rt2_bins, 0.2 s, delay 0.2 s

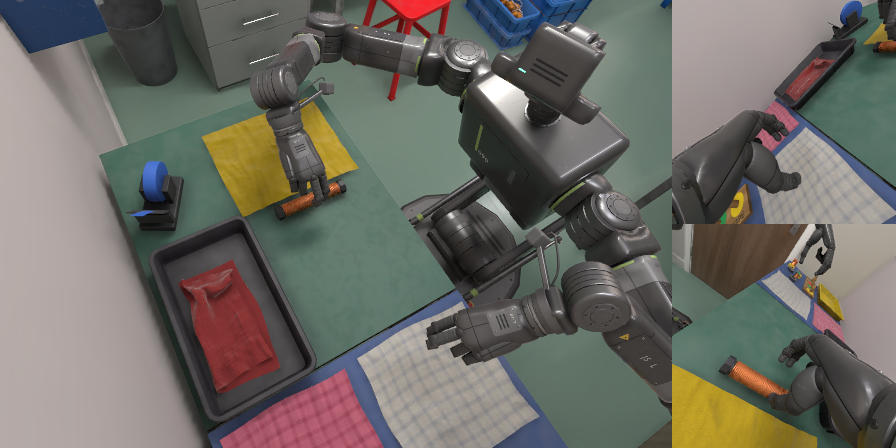R 521 -147 872, 0 10 -99, 1 99 10, 50, tips 15 14 124, 24 79 125, 6 80 126, -10 40 66, -22 39 59. L 469 258 953, 14 -4 -99, -95 29 -15, 60, tips 15 -9 124, 24 -84 125, 6 -84 125, -10 -40 66, -22 -39 60. Base. Camera 755 272 1644, -27 -37 -89, -87 49 7

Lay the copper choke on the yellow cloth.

0 126 127 113 128 128 126 122 128 128 128 128 128 128 128 128 128 128 128 128 128 128 128 128 128 128 128 128 128 96 128 128 128 128 128 128 128 128 128 128 128 128 128 128 128 128 128 128
